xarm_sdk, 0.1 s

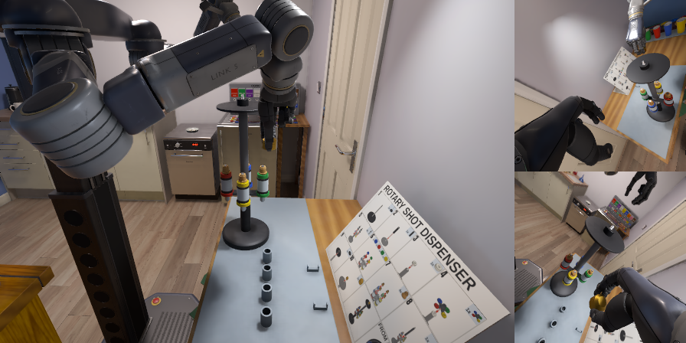R 491 -199 392, 0 0 -100, -1 100 0, 22, tips 16 28 124, 24 64 125, 6 66 125, -10 42 56, -22 42 51. L 410 214 533, 0 0 -100, -82 57 0, 44, tips 15 -17 124, 23 -76 125, 7 -76 125, -10 -40 66, -22 -39 60. Base. Camera 485 -734 565, -3 91 -42, 100 4 0
right.set_servo_cartesian([491.5, -198.9, 392.1, 180.0, 0.2, -179.2])
right.set_gripper_position(195)
right.move_thumb(15.5, 28.1, 124.2)
right.move_index(23.6, 64.4, 124.5)
right.move_middle(6.3, 65.9, 125.4)
right.move_ring(-10.4, 42.0, 56.2)
right.move_little(-21.8, 41.7, 50.8)
left.set_servo_cartesian([409.6, 214.5, 532.6, -180.0, 0.3, -124.6])
left.set_gripper_position(389)
left.move_thumb(14.7, -17.2, 124.4)
left.move_index(23.4, -76.0, 125.4)
left.move_middle(6.6, -76.3, 125.3)
left.move_ring(-9.9, -39.9, 66.2)
left.move_little(-21.6, -38.7, 59.6)
base.move(0.0, 0.0, 0.0)

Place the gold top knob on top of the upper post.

right.set_servo_cartesian([477.5, -165.4, 431.8, 180.0, 0.1, -170.6])
right.set_gripper_position(65)
right.move_thumb(16.5, 50.0, 117.2)
right.move_index(22.3, 55.8, 121.8)
right.move_middle(5.6, 53.6, 120.5)
right.move_ring(-10.5, 41.9, 56.5)
right.move_little(-21.3, 41.7, 50.7)
left.set_servo_cartesian([409.8, 214.4, 532.5, -179.9, 0.3, -124.6])
left.move_thumb(14.5, -17.4, 124.4)
left.move_index(23.3, -76.0, 125.4)
left.move_middle(6.6, -76.0, 125.3)
left.move_ring(-10.0, -39.8, 66.2)
left.move_little(-21.3, -38.7, 59.6)
base.move(0.1, 0.1, 0.0)
